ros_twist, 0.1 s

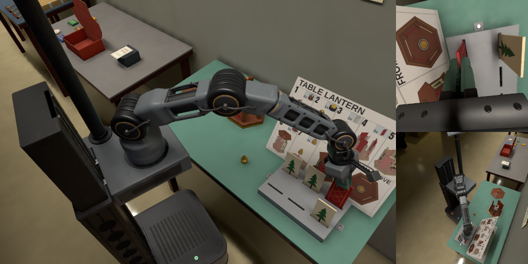R 540 -443 939, 7 -34 -94, -97 -23 1, 3. Base. Camera -14 -669 1754, 26 62 -74, 86 -49 -11

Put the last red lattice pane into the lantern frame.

twist: {linear: {x: 0.025, y: 0.090, z: 0.184}, angular: {x: 0.03, y: -0.02, z: -0.33}}
gripper: {position: 0.000}
cmd_vel: {linear: {x: 0.000, y: 0.000}, angular: {z: 0.00}}
